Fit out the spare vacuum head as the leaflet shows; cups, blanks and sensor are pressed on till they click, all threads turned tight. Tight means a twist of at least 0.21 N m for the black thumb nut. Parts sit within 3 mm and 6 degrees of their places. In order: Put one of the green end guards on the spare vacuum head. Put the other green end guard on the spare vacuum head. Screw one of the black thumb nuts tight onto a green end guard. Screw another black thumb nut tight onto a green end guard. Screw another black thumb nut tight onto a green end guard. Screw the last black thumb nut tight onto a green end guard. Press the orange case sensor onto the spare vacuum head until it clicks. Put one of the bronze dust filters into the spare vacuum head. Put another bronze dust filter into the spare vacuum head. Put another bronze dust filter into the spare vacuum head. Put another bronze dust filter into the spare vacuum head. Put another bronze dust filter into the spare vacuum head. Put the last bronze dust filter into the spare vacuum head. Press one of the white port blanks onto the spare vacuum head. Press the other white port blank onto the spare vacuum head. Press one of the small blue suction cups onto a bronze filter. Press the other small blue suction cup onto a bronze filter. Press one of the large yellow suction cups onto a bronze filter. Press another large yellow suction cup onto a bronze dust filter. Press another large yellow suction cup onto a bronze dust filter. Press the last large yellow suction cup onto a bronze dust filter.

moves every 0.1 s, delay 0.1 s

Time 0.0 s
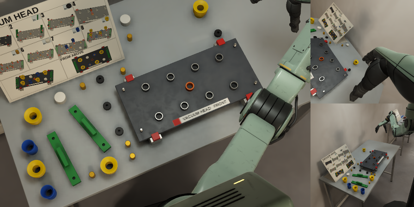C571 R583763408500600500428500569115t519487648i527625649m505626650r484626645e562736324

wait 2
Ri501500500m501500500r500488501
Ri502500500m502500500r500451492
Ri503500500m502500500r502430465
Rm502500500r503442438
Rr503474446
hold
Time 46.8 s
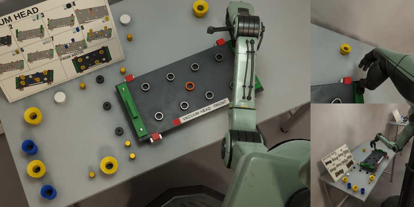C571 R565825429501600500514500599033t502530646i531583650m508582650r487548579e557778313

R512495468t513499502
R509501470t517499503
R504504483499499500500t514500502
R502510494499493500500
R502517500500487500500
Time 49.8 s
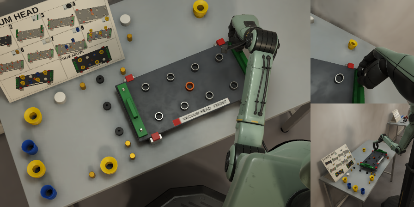C571 R568829419499600500501500600016t514534648i532568650m507572650r487549570e558781304

R501500500500515500500
R501500499500516500500
R501500499500516500500t512532489r500502499
R501500499499515500500
R501500499499515499500
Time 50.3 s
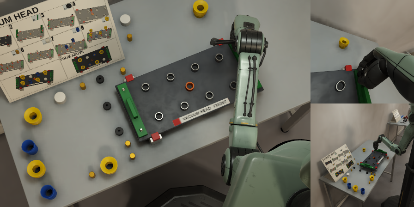C571 R568829419499600500529500596017t513534648i531568650m507572650r487552567e556781303

R501500499500516499500t514532489m500482491
R501500499500516500500
R501500499499515500500t516532489m499482491
R501500499499515500500
R501500499500516500500
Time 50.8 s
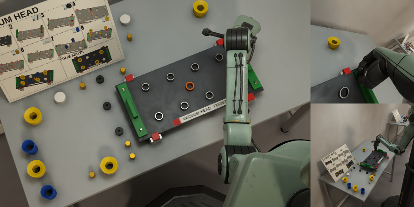C571 R568829419499600500554500584016t518535648i531567649m508573650r487552567e554781305

R502500498500516499500
R502500498499516499500
R502500498499515500500
R502500498499510500500t512532488m499480490
Rt507532488i497485495m499476489
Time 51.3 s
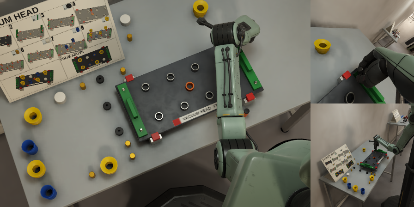C571 R567829420500600501573500568012t525538648i530564649m508574650r487552567e552779309

Rt502530489
R502499495t494522491m498475488
R501500495499503500500
R501500495499514500500t492523491i496489495
R502500494499526501500t492525491i496489496m501475488
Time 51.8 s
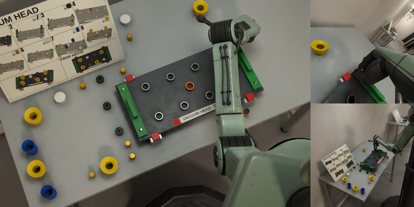C571 R568829420500600501579499561004t530543646i530560648m504572650r487552567e551778312

R502500494499533501500t494526489i496487494m502479491
R501500492499532500500
R500500491498520500500
R500501491
Rt495524490i498486494m500476489
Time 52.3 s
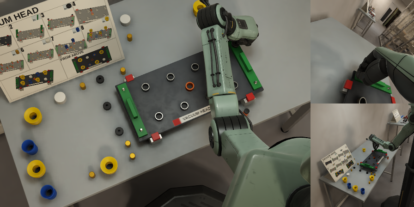C571 R568828421500600502597500524000t529548645i528559648m507573652r487552567e548773322

hold
Rt496515494m498480490
Rt494505498i500491496m495485492r500499503
R497505493t491488504i502506499m496500497r500497508
Rt489476506i502515500m498511499r500498507
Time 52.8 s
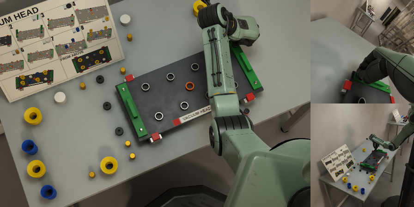C571 R569828421500600502597500523000t531555643i529567650m510572651r487550571e548773322

Rt488473506i501513500m499512499r500498508
Rt485468507i501511500m499510499r500499506
R498506494t484470504m499503499
R500502498499495500500t490486501
R500499500500491500500t500502500
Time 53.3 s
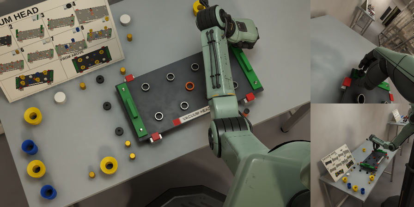C571 R568829419500600500597500526043t515521649i531582650m508583650r487548580e548774321

R500499499500489500500t504508500
R500499499500489500500t505508499
R500499499500489500500
R500500499500489500500t501502500
R500500500500489500500
